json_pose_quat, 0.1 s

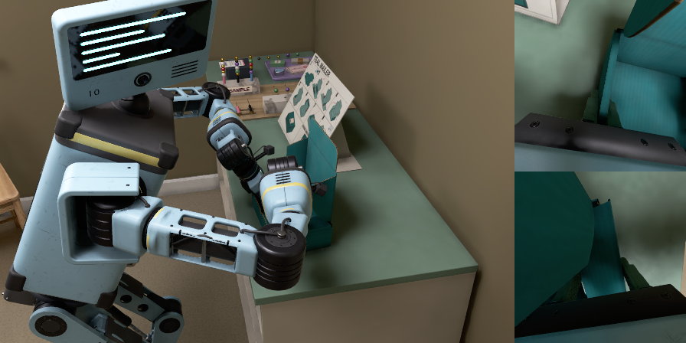R 475 -63 61, 15 13 -98, 8 -99 -12, 68. L 464 146 26, 56 4 -83, 7 -100 0, 9. Base. Camera 233 -1115 918, 12 84 -53, 98 -17 -5
{"right": {"position": [0.475, -0.063, 0.061], "rotation": [0.064, -0.994, -0.033, -0.079], "gripper": 0.068}, "left": {"position": [0.464, 0.146, 0.026], "rotation": [0.011, -0.955, -0.035, -0.296], "gripper": 0.009}, "base": [0.000, 0.000, 0.000]}

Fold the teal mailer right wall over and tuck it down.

{"right": {"position": [0.479, -0.065, 0.050], "rotation": [0.047, -0.994, -0.031, -0.096], "gripper": 0.062}, "left": {"position": [0.465, 0.146, 0.022], "rotation": [0.012, -0.951, -0.033, -0.308], "gripper": 0.007}}
